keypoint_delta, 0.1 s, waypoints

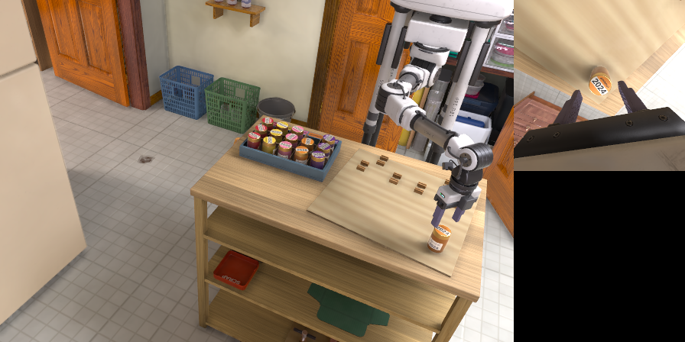R 597 820 890, 0 100 1, 94 0 35, 66. Base. Camera 1783, 4 60 80, 100 -6 0

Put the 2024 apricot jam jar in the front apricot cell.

R502506497500500499500501499 B500500500
